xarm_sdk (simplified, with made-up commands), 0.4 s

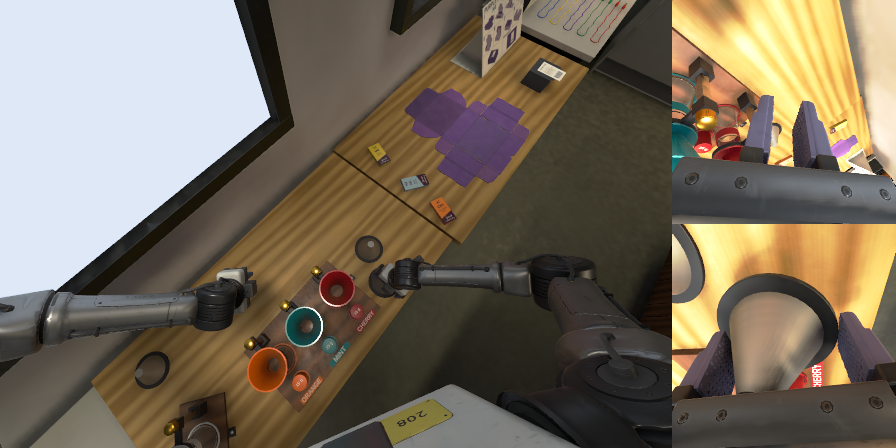R 278 -229 66, 7 12 -99, -87 -48 -12, 91. L 393 167 279, 39 -12 -91, 88 -24 41, 21. Base. Head -20 69. Camera 212 -19 962, 34 -12 -93, -34 -94 0
right.set_servo_cartesian([278.3, -229.2, 66.0, -173.0, 4.1, -60.5])
right.set_gripper_position(821)
left.set_servo_cartesian([393.4, 166.7, 278.9, 155.7, 0.8, 74.2])
left.set_gripper_position(192)
base.move(0.0, 0.0, 0.0)
head.move(-20.0, 68.8)

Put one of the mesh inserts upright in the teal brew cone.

right.set_servo_cartesian([277.9, -226.5, 161.7, -179.6, 12.8, -63.7])
right.set_gripper_position(798)
left.set_servo_cartesian([392.7, 161.9, 287.9, 149.3, 7.1, 73.7])
left.set_gripper_position(306)
base.move(0.0, 0.1, 0.0)
head.move(-19.9, 68.8)
